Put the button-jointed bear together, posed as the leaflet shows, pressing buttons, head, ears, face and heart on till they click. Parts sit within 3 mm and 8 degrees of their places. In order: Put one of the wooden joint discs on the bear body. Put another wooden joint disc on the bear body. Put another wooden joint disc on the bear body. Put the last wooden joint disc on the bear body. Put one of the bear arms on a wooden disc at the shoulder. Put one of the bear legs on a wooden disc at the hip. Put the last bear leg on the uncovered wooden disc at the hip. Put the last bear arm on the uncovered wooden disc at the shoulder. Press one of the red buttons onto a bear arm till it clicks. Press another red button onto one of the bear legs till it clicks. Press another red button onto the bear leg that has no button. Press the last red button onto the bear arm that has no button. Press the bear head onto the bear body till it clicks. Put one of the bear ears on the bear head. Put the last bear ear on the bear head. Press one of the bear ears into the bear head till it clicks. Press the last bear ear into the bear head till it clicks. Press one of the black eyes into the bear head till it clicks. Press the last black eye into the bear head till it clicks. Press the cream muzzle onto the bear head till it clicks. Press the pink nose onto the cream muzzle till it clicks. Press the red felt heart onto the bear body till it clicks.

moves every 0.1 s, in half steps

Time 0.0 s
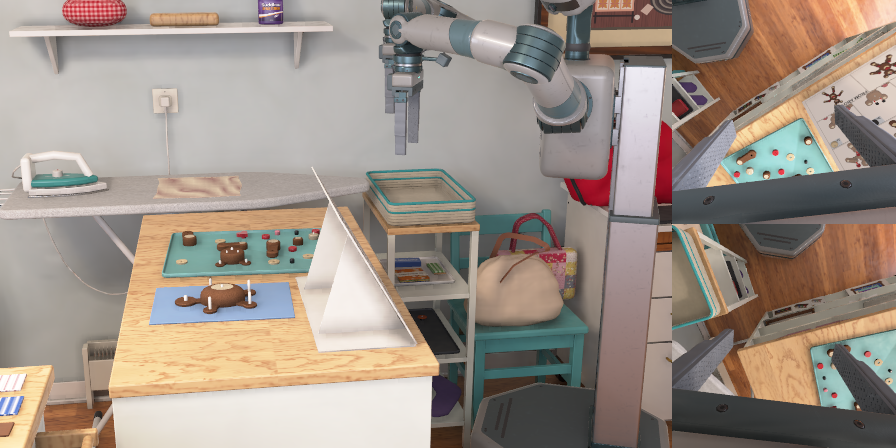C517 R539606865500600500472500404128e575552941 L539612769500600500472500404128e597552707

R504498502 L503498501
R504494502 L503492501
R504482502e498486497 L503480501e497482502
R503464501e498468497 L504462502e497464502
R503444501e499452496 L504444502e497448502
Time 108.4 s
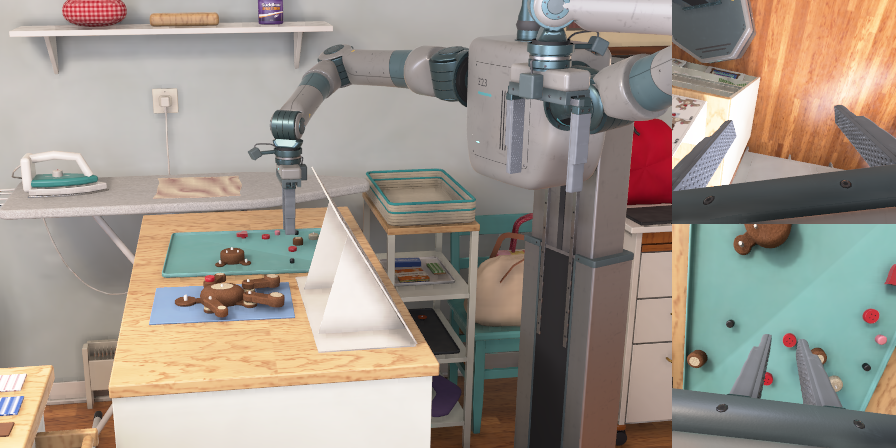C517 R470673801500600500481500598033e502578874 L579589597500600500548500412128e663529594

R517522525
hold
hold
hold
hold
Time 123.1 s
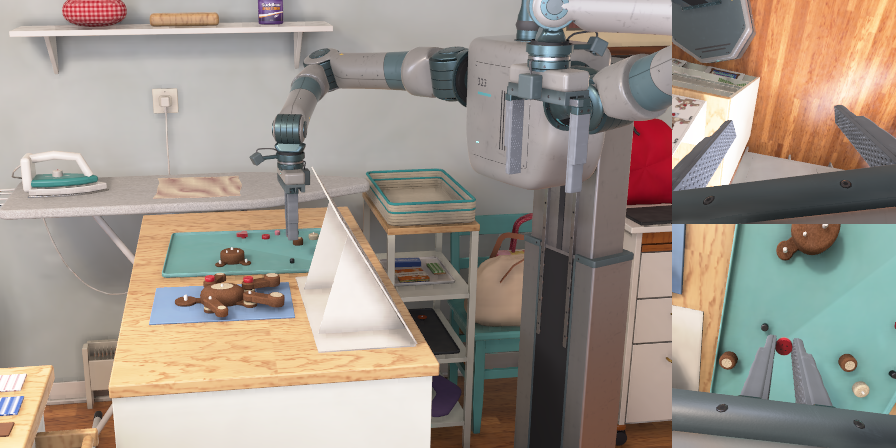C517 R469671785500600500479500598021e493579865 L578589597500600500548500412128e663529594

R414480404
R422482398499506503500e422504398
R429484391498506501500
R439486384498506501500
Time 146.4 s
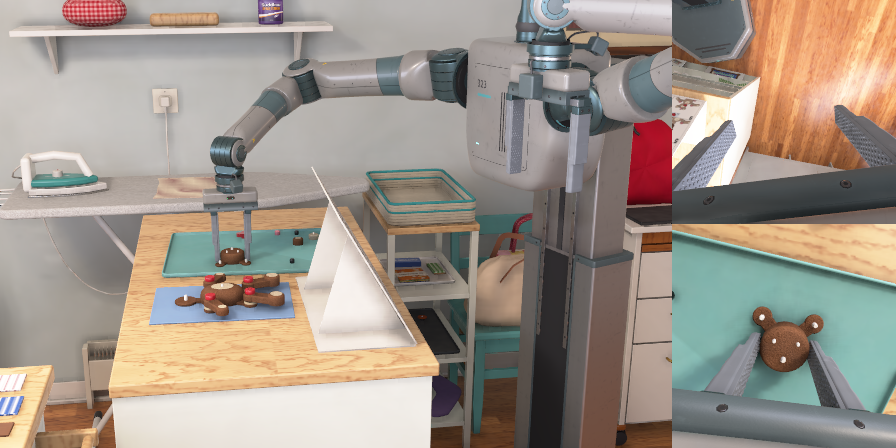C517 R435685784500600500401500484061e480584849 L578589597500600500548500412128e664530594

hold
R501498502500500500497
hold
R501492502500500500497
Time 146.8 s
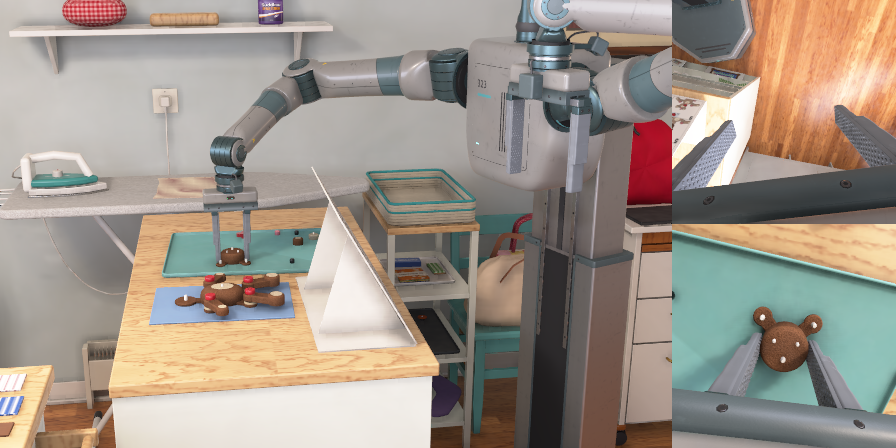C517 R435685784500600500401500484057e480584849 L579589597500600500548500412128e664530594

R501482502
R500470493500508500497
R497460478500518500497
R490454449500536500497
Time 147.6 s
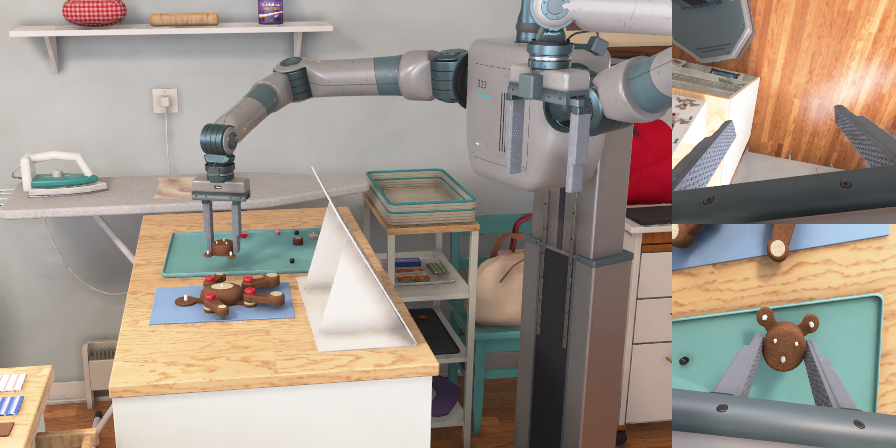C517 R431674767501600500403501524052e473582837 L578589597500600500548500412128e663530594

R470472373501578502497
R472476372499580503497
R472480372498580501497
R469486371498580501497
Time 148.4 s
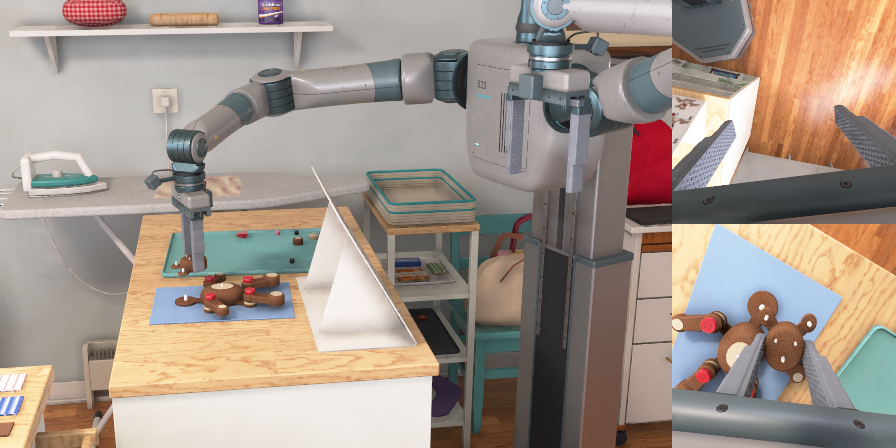C517 R420670724501600500461500592048e462584796 L578590597500600500548500412128e664530594

R484520429499556503497
R490520461499536503497
R496512483499518503497
R499504498498506501497
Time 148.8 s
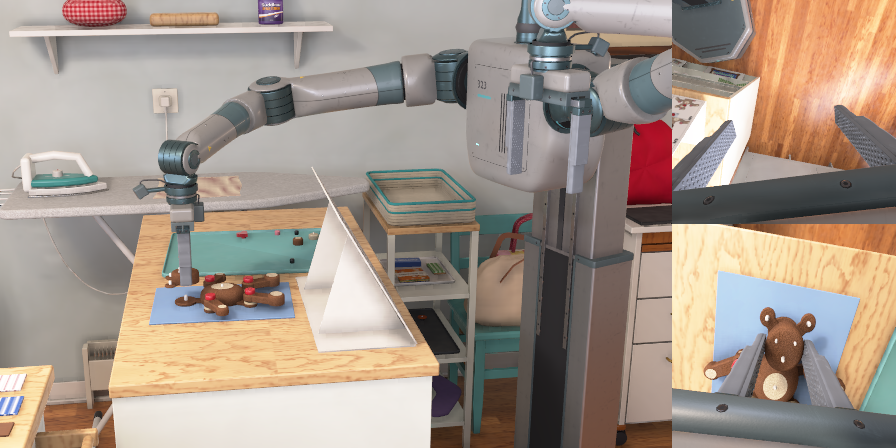C517 R418673714500600501486499599046e462587785 L579590597500600500548500412128e664530594

R501500502498502501497
R501498502498500501497
R501498502498500501497
R501498502500500500497
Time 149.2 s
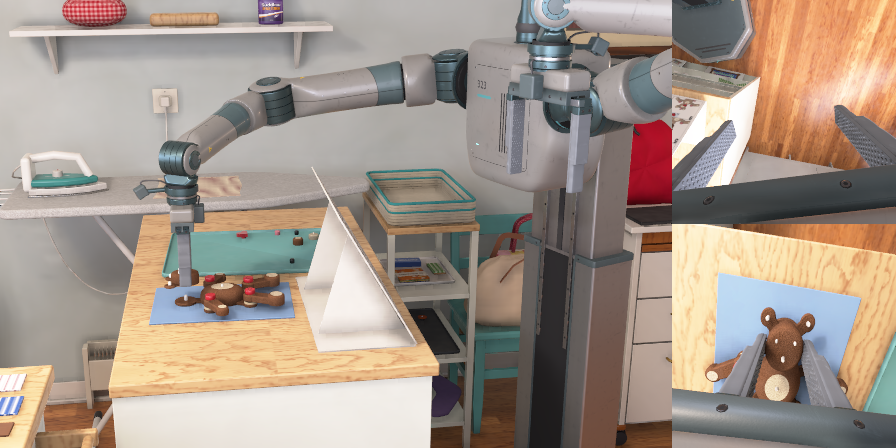C517 R418673714500600500487500599045e462587785 L579589597500600500548500412128e664530594

R502498503500500500497
R502498503500500500497
R502498503500500500497
R501498504500500500497
R501498504500500500497
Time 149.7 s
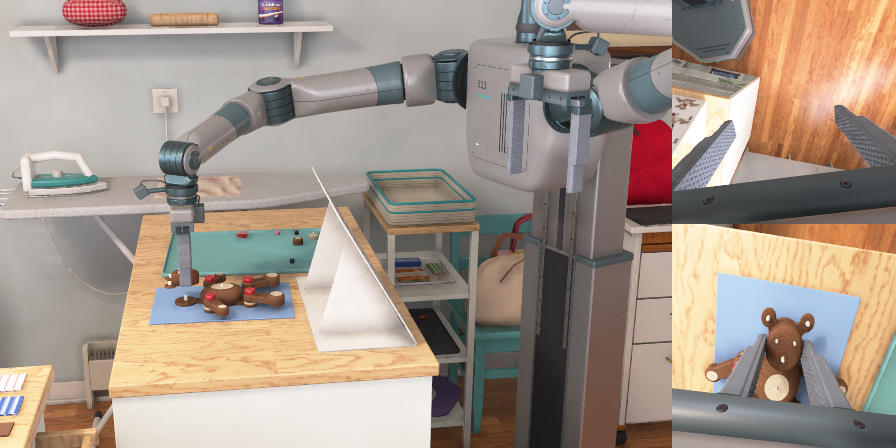C517 R418673714500600500487500599044e462587785 L579589597500600500548500412128e664530594

R501498504500500500497
R501498504500500500497
R502498503500500500497
R502498503500500500497
R501498502500500500497
R501500502500500500497
R501508502500498500497
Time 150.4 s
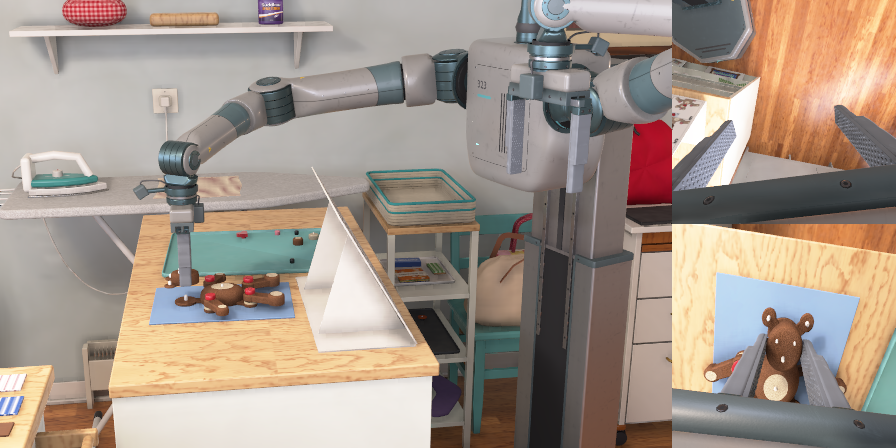C517 R418673714500600500487500599043e462587785 L579589597500600500548500412128e664530594

R501518502500498500497
R499530503498498501497
R499534503498500501497
R499532503
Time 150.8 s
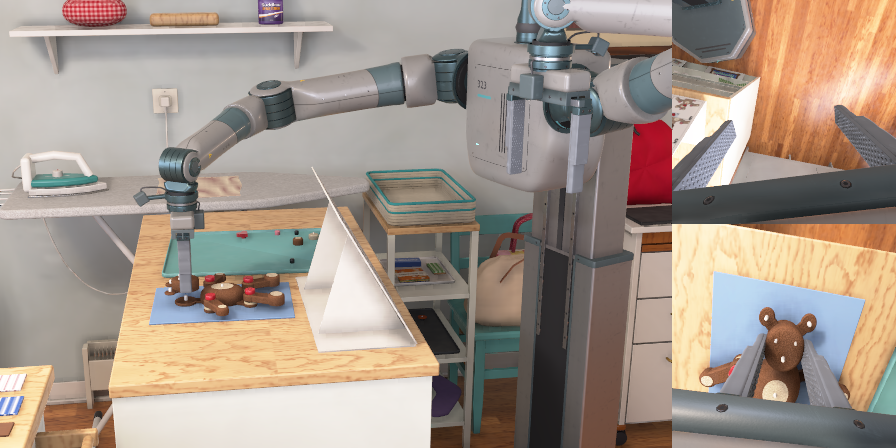C517 R418677714500600500486500599045e463589784 L579590597500600500548500412128e664530594

R501526502500500500497
R501520502500500500497
R501518502
R502520503500500500497
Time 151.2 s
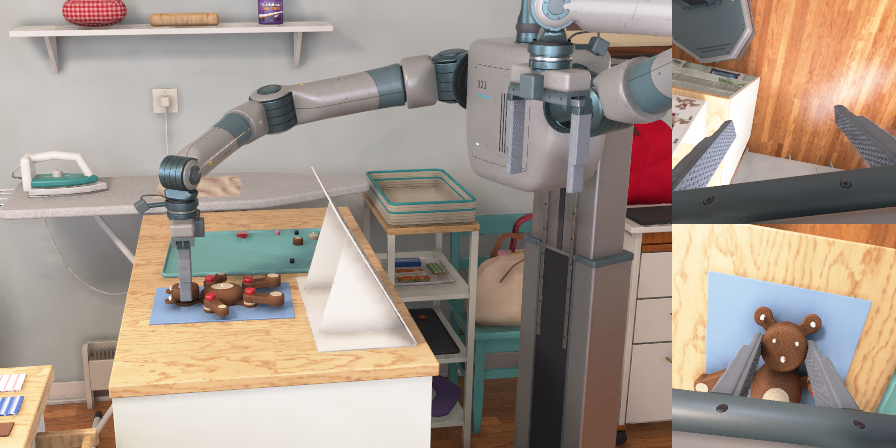C517 R418681714500600500486500599054e463591783 L579589597500600500548500412128e664530594

R502524503
R502528503500500500497
R502532503
hold
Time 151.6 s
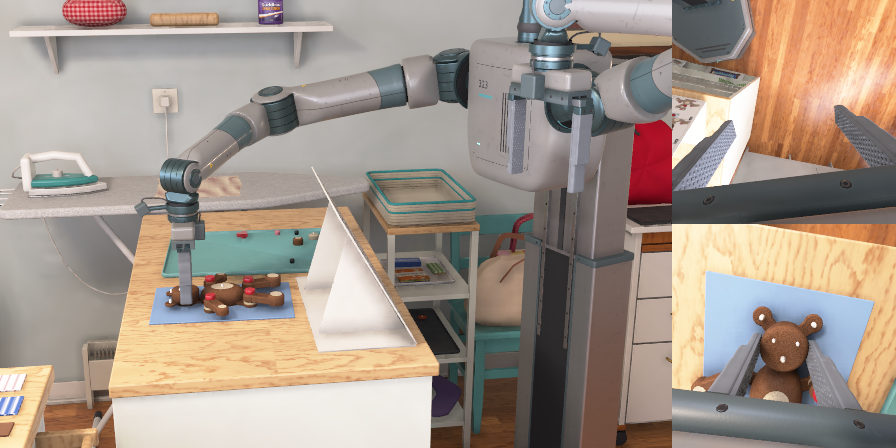C517 R418683714500600500486500599058e463593783 L579589597500600500548500412128e663530594

R502522503500500500506
R502510503
R502500503
R502494503
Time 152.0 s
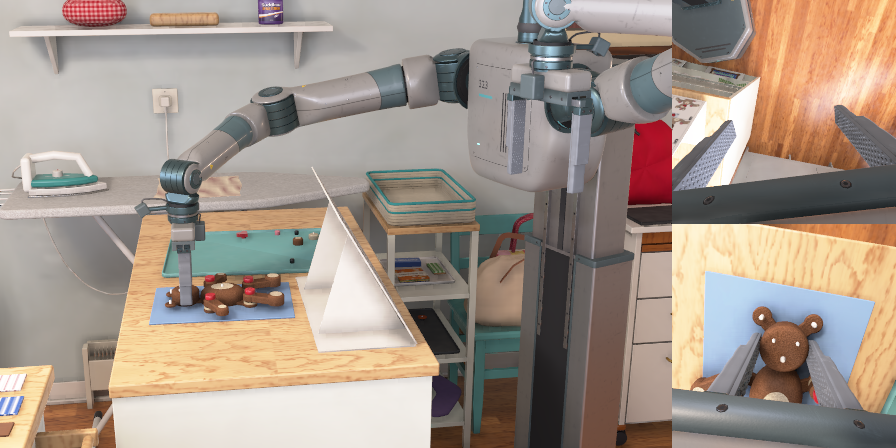C517 R418683714499600500486500599058e463593783 L579590597500600500548500412128e663530594

R502490503
hold
R502490503499500498506
hold
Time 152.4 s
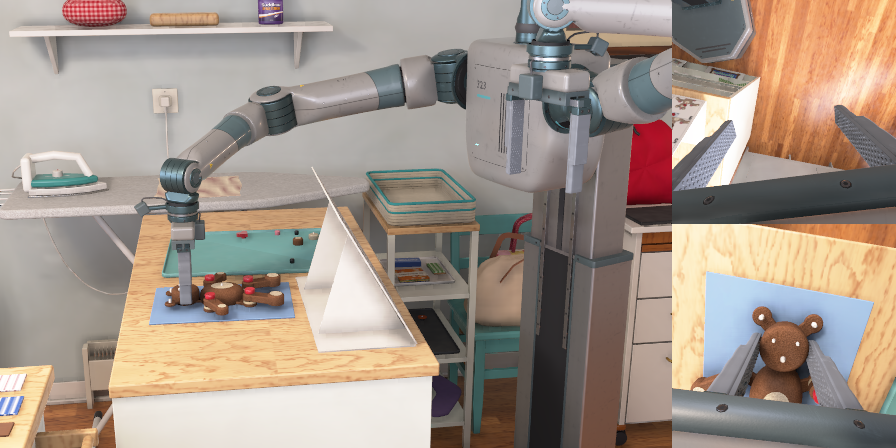C517 R418682714499600500486500599058e463592784 L578589597500600500548500412128e664530594

hold
hold
hold
hold
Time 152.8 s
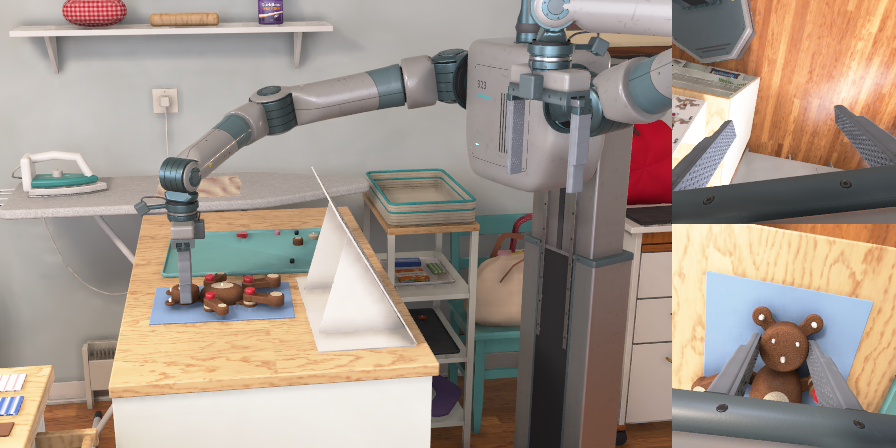C517 R418682714500600500486500599058e463592784 L579589597500600500548500412128e664530594

hold
R502500503
R502504503500500500500
hold
hold
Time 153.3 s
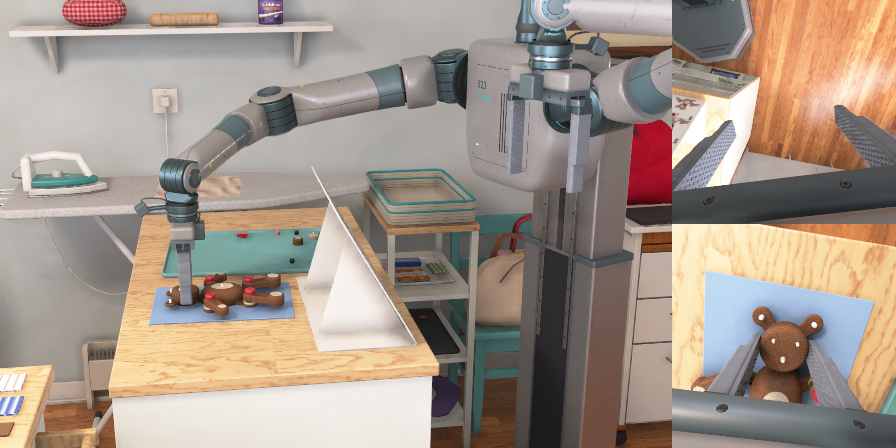C517 R418683714500600500486500599058e463592783 L579589597500600500548500412128e664530594

hold
hold
R501500502500500500510
hold
hold
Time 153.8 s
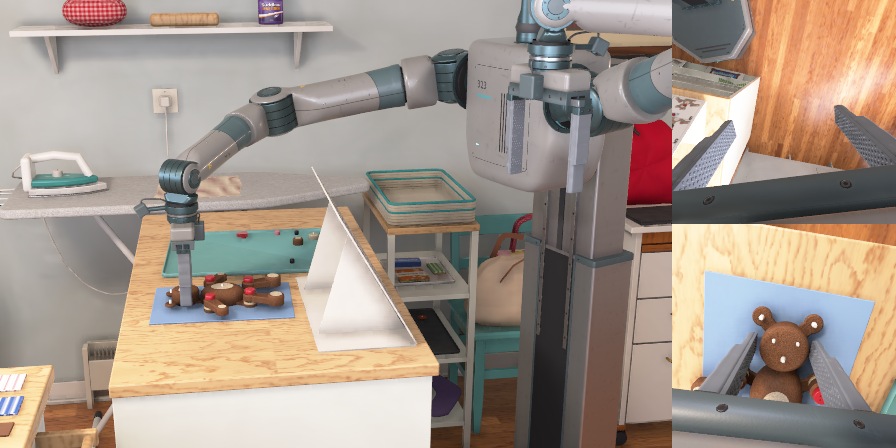C517 R418683714500600500486500599068e463592783 L579589597500600500548500412128e664530594

hold
R502490503
R502478503
R502462503
R501450502
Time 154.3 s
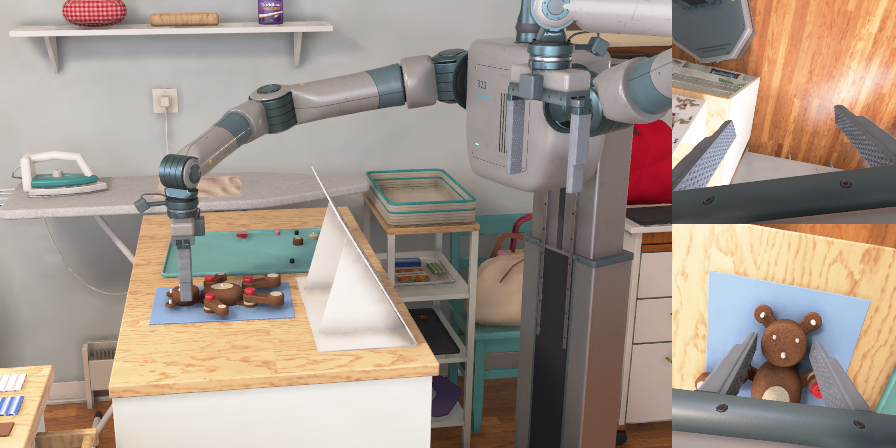C517 R418679714500600500486500599068e463591784 L579589597500600500548500412128e664530594

R508442516500496500500
R521442539500490500500
R538450571500482500500
R551460598500474500500
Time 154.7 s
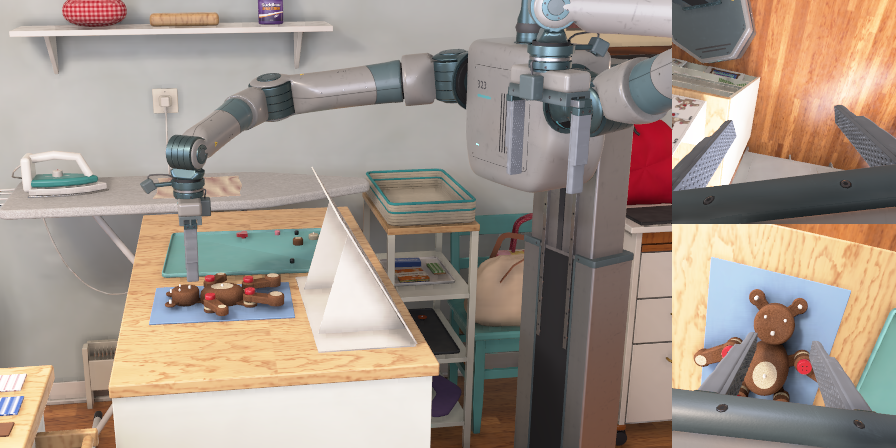C517 R421670721499600500480500598068e462586792 L579590597500600500548500412128e664530594

R564472616500466500500
R569480624499462498500
R570486626501460497500
R572488628501460497500e534482629
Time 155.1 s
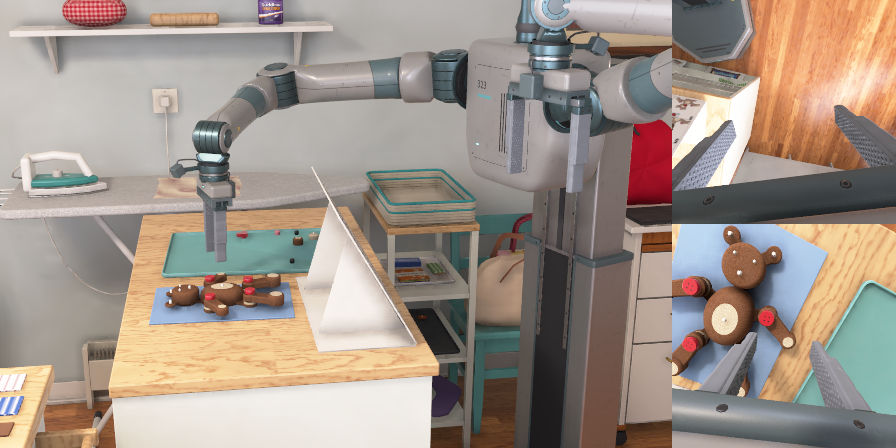C517 R432667741499600500459500591068e465582816 L579589597500600500548500412128e664530594

R572492628501460497500
R573494627501460497500
R573498627501460497500
R572500625502460499500
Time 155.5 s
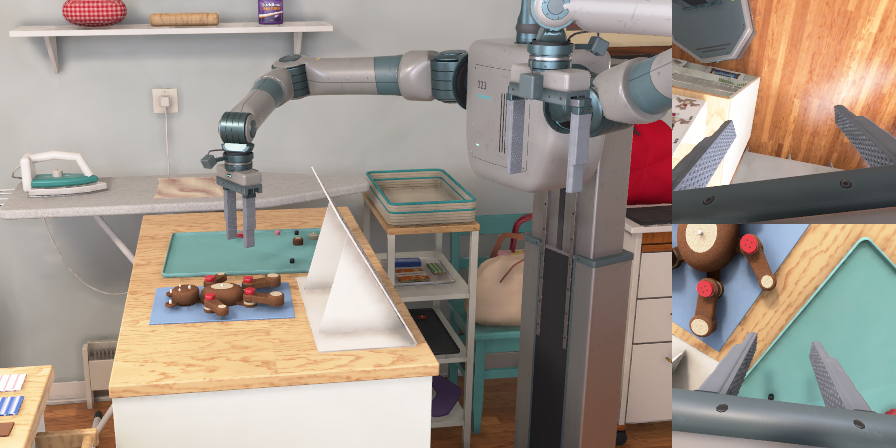C517 R444666762499600500439500579068e473580838 L579589597500600500548500412128e664530594

R572502628502462499500
R572504625501462497500
R572506625501462497500
R572508625502460499500
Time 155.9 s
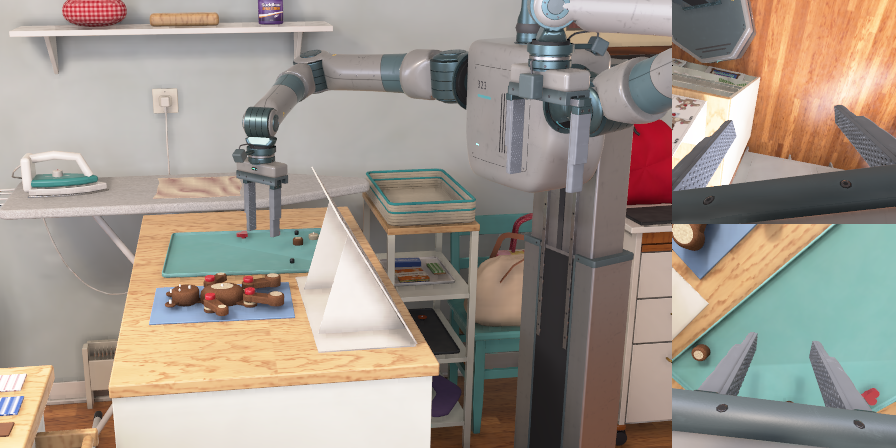C517 R456667783499600500423500563068e486579858 L579589597500600500548500412128e664530594

R570510626502460499500
R569512624502460499500
R569518620501462497500
R565522615500462500500
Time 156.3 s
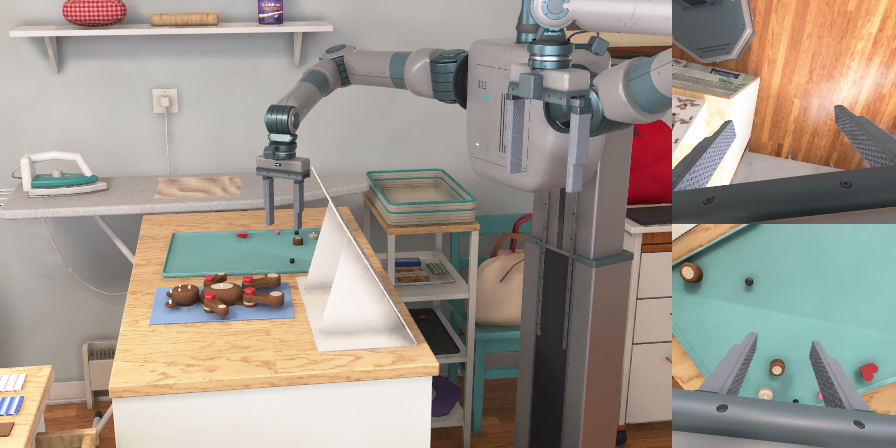C517 R467669804500600500410500544068e503578875 L579589597500600500548500412128e663530594

R557528599500466500500
R541530571500474500500
R526526543502482499500
R513516520
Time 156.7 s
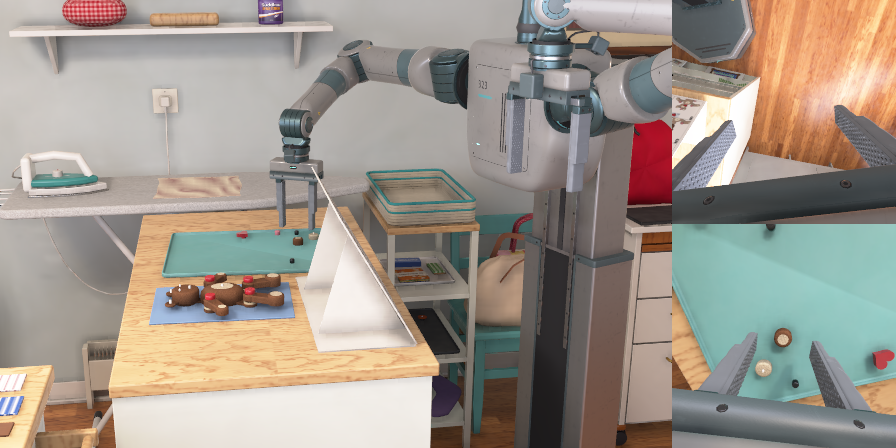C517 R474674816500600500405500530068e515576883 L579589597500600500548500412128e663530594

hold
hold
hold
hold
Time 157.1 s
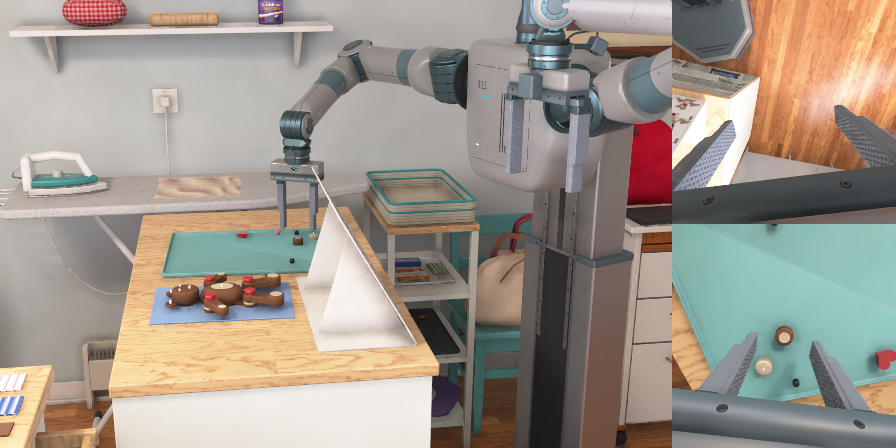C517 R474675816500600500404500529068e516576883 L578589597500600500548500412128e663530594

hold
hold
R501500497
hold
R501498497
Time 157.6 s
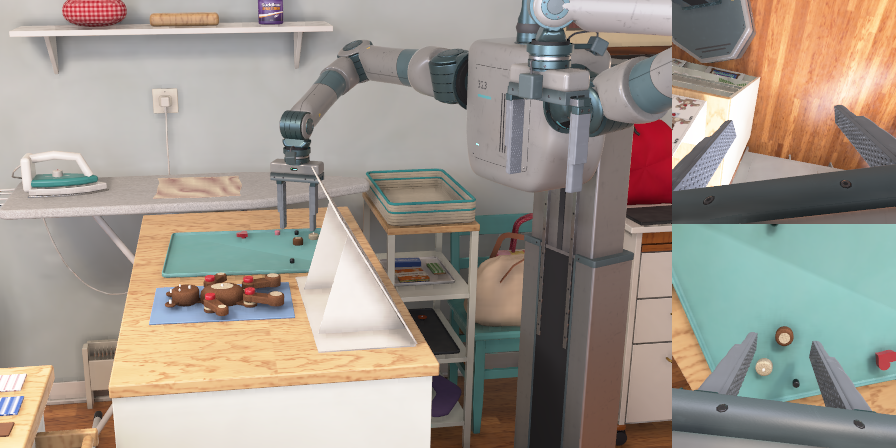C517 R474675816500600500404500529068e515576883 L578589597500600500548500412128e663530594

hold
hold
R501510502498500501470
R501522502
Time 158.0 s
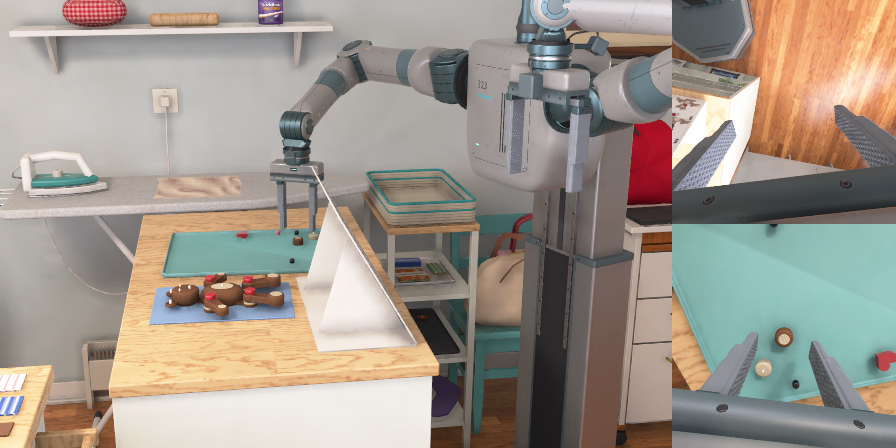C517 R474676816500600500404500529051e515576883 L579589597500600500548500412128e663530594

R501534502
R500540500500500500500
R503538501
R503534501
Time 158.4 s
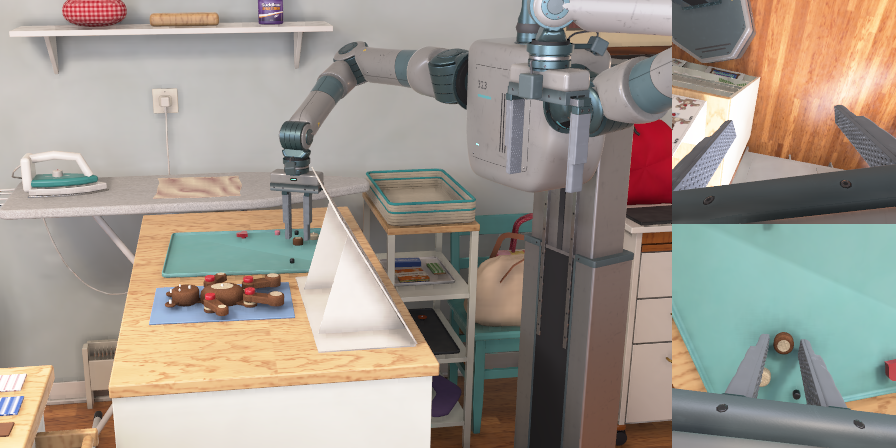C517 R474682816500600500404500529038e513577882 L578589597500600500548500412128e663530594

R503520501
hold
hold
hold
R500500500500500500497
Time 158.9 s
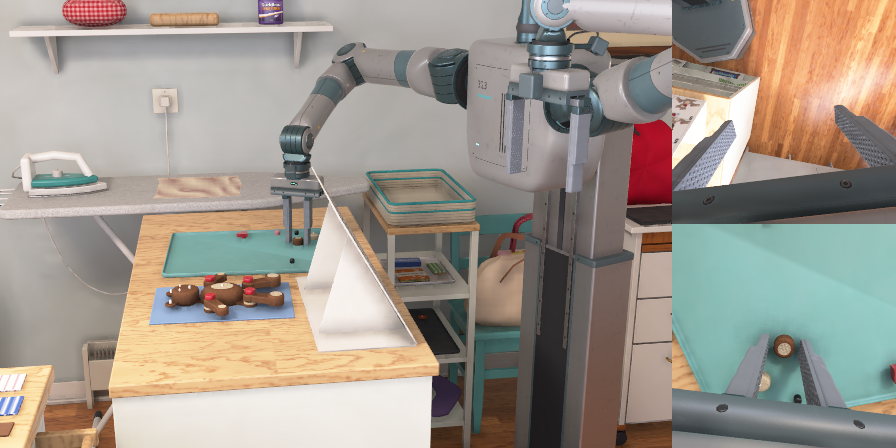C517 R474684816500600500404500529038e512578881 L579589597500600500548500412128e663530594

R500500500500500500496
hold
R503498501500500500497
hold
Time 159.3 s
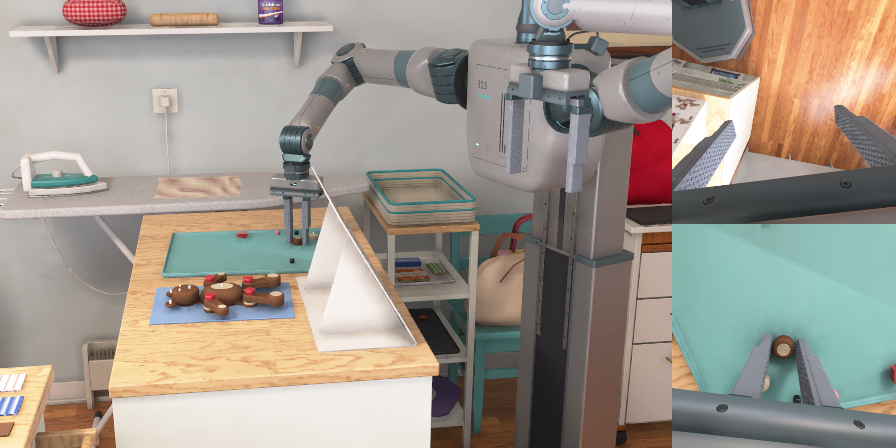C517 R474684816500600500404500529031e512578881 L578589597500600500548500412128e663530594

R503498501500500500497
hold
R501498502500500500497
hold
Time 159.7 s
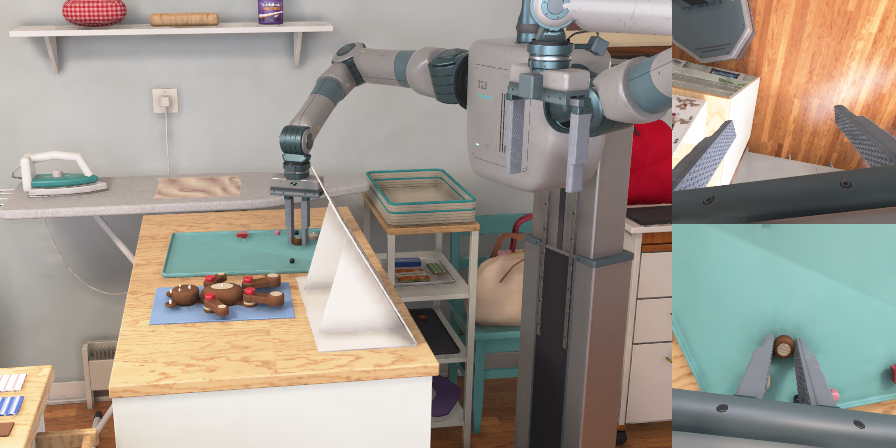C517 R474684816500600500404500529027e512578881 L579589597500600500548500412128e663530594

hold
R502476499
R499456496
R487442477500494500500
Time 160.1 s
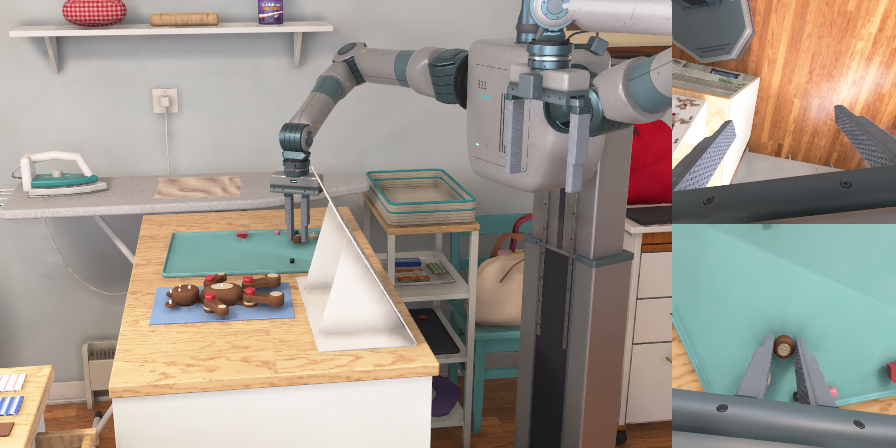C517 R474681816500600500404500529026e513577882 L578589597500600500548500412128e663530594

R470442452500486500500
R449450424500474500500
R434458405500466500500e409508436
R426468391500460500500e396506418
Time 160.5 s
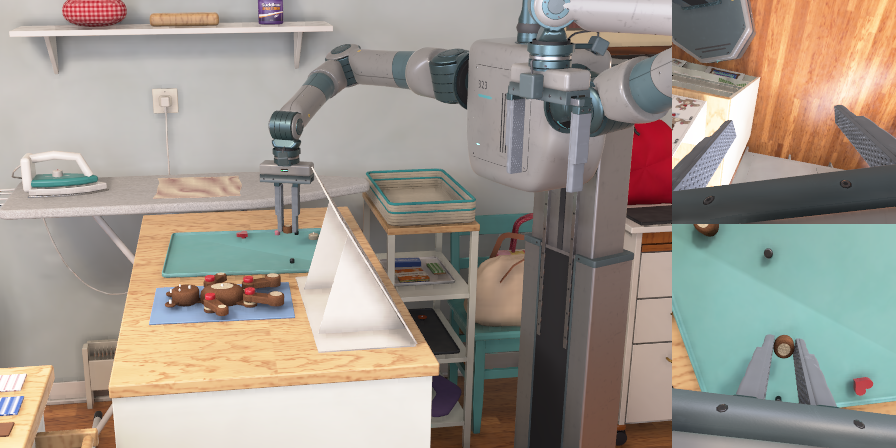C517 R467673805500600500401500517026e505578876 L579589597500600500548500412128e663530594

R422472388500460500500e395500409
R423478386501458502500
R423480386501458502500
R423484386499458503500
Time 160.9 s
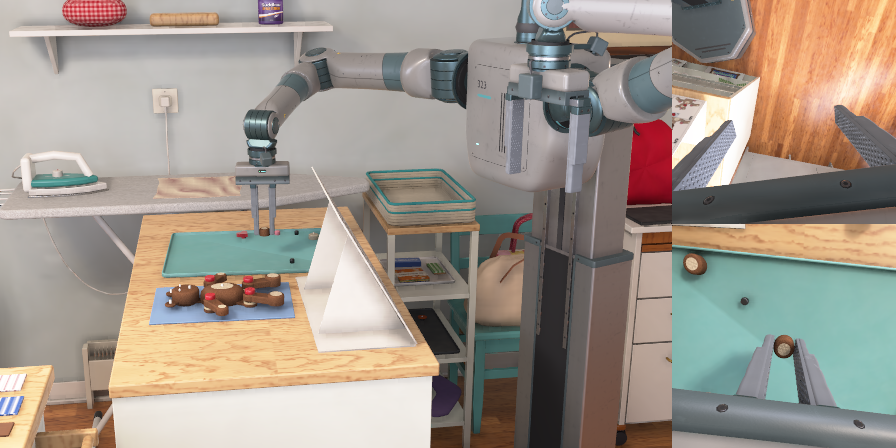C517 R453669786500600500400500493026e487578860 L578589597500600500548500412128e663530594

R423486386498458501500
R423488386498458501500
R422490384498458501500e430496381
R420492385499460503500e436496377
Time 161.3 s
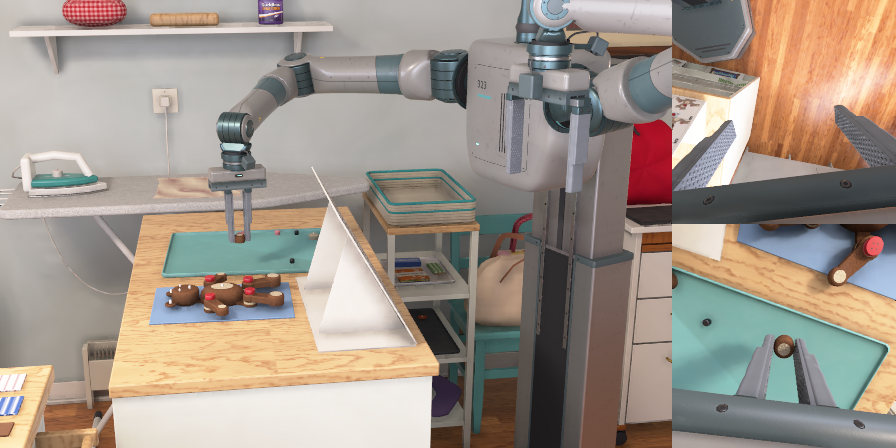C517 R440667766501600500405501469026e475579841 L578589597500600500548500412128e663530594

R420492385499460503500
R423494386501458502500
R423498386499458503500
R423504386499458503500
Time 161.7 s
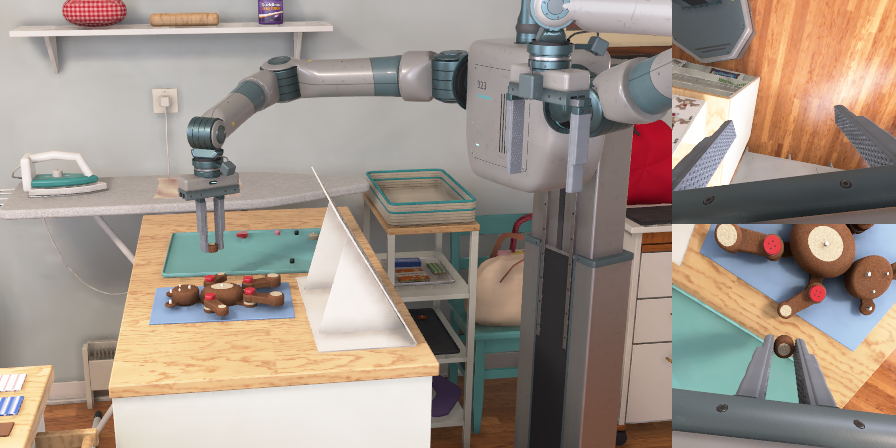C517 R426667747501600500416501446026e466579819 L579589597500600500548500412128e664530594

R422506388498458501500
R425514392499458503500
R430520400499460503500
R446526423499468503500
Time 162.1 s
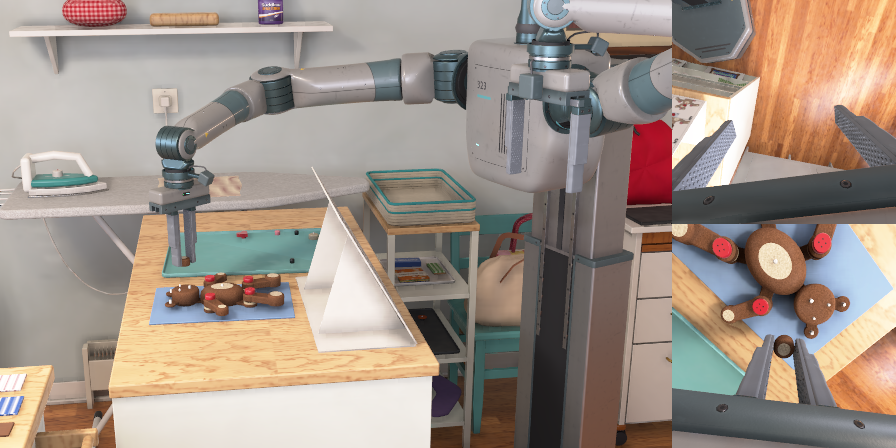C517 R413669728501600500431501428026e462583795 L578589597500600500548500412128e664530594

R464526450499476503500
R482520476499486503500
hold
hold
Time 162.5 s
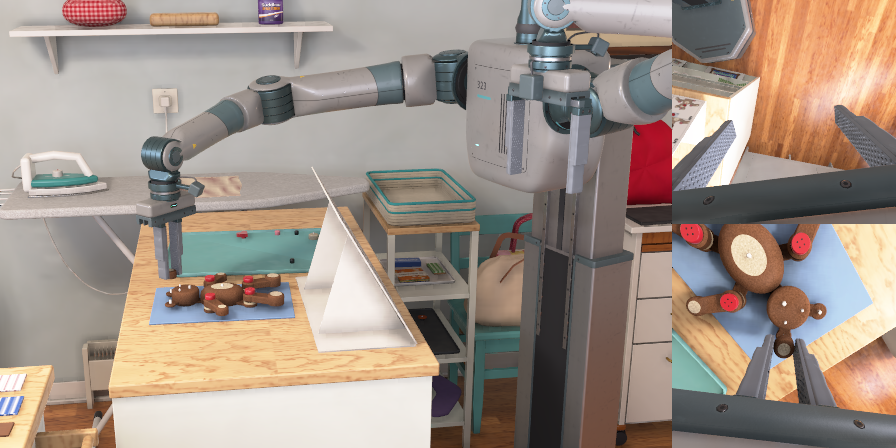C517 R408672721500600500439500420026e462586785 L579590597500600500548500412128e664530594

hold
hold
hold
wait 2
R501498504
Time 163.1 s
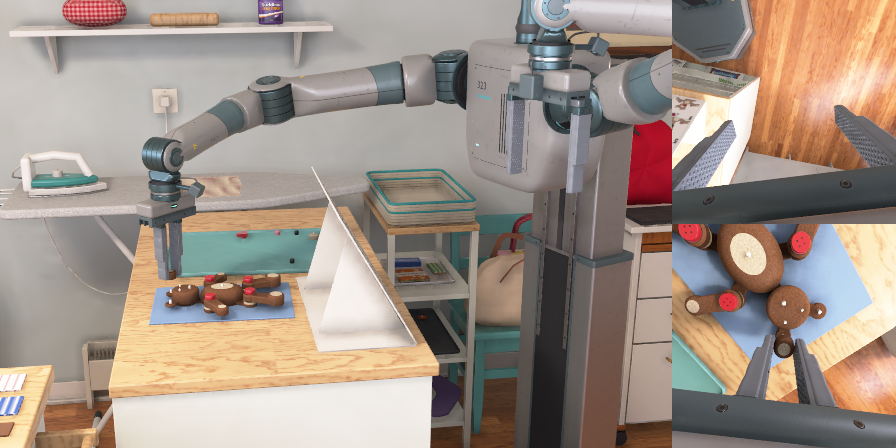C517 R408673721500600500439500420026e462586785 L579589597500600500548500412128e664530594

hold
R501498504
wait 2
R502506503
R504514502
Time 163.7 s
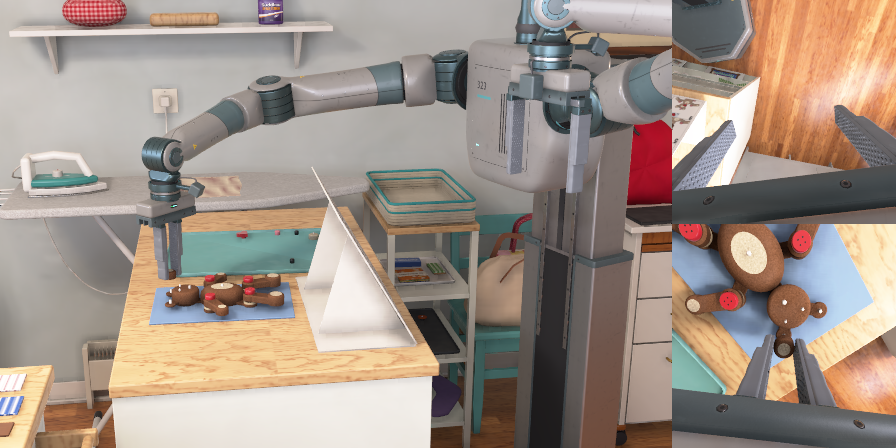C517 R408673721500600500439500420026e462586785 L579589597500600500548500412128e664530594

R504520502
R502522503
R502522503
R501520502
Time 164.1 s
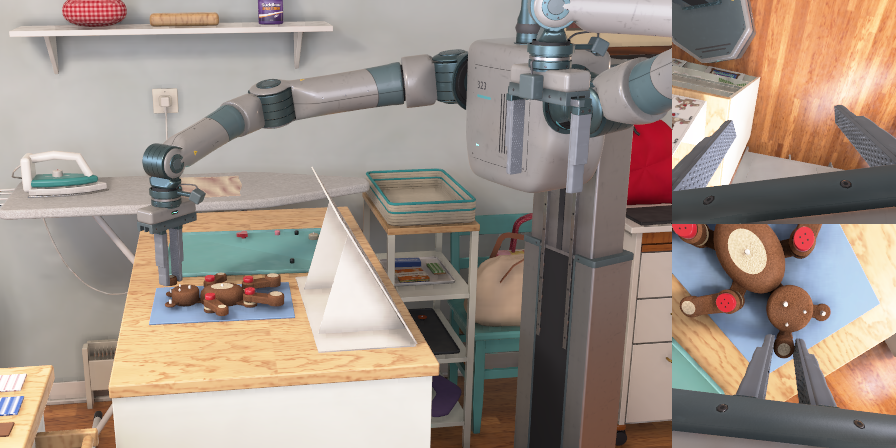C517 R408677721500600500439500420026e462588784 L579589597500600500548500412128e664530594

R501516502
R501514502
R502512503
R502510503
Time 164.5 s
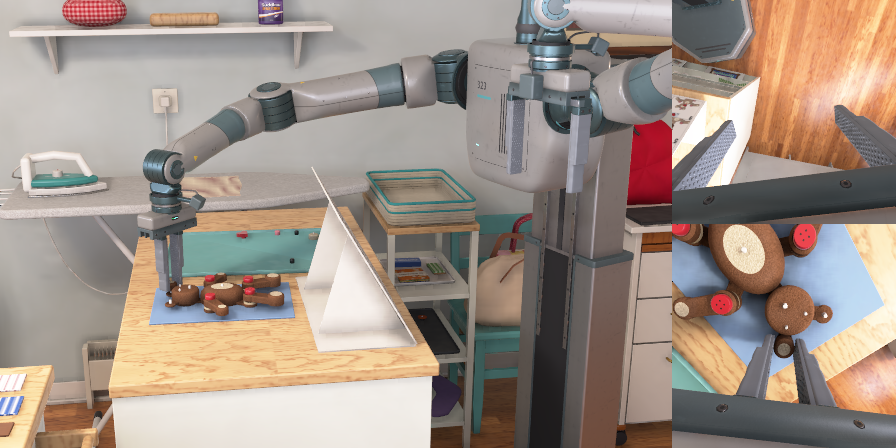C517 R408680721500600500439500420026e463590784 L579589597500600500548500412128e664530594

hold
hold
hold
hold
R501498502500500500512
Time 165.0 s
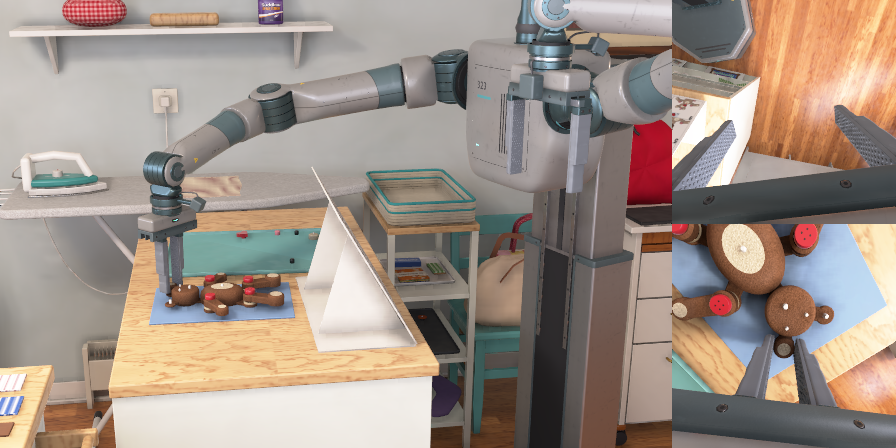C517 R408680721500600500439500420026e463590784 L579589597500600500548500412128e664530594

hold
hold
hold
R502494503
R502484503
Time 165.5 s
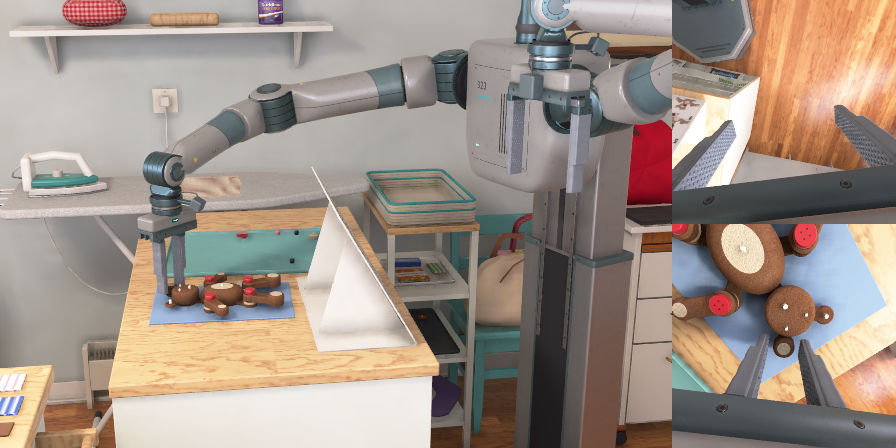C517 R408680721500600500439500420038e463590783 L579589597500600500548500412128e664530594

R502472503
R502462503
R505458514499502498500
R510456532498506497500
